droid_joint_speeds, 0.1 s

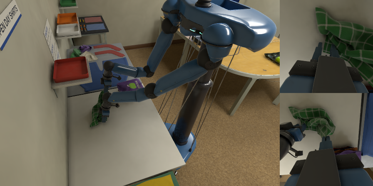R joints -1 15 101 0 -104 0, 558 -205 167, 20 1 -98, 2 -100 0, 2. L joints -29 39 35 -7 -61 28, 615 -58 21, 24 -2 -97, -7 -100 0, 30. Torso joints 736. Base. Camera 621 760 1023, -25 -69 -68, -95 31 3

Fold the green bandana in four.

[0.00, 0.00, 0.00, 0.00, 0.00, 0.00, 1.00, 0.01, 0.06, -0.15, 0.00, 0.09, 0.01, 0.68, 0.000, 0.000, 0.000, 0.00]
